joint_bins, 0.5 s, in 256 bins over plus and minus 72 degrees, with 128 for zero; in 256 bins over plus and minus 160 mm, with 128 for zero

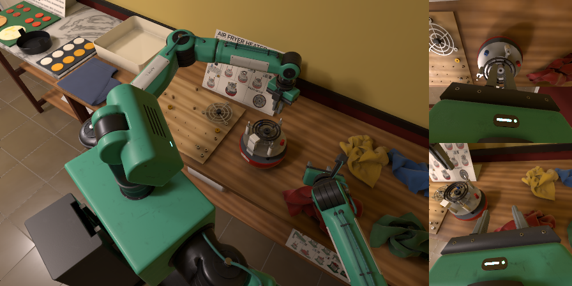R joints 69 69 -68 132 54 -51 40, 568 -217 1101, 69 42 -59, 52 -85 0, 52. L joints 102 18 -99 75 103 -88 61, 674 53 1093, -1 0 -100, 8 -100 0, 14. Torso joints 676. Base. Camera -10 -323 1887, 40 43 -81, 74 -67 1

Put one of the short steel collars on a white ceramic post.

128 128 128 128 128 128 128 120 123 122 125 119 126 132 124 1 128 128 128 128
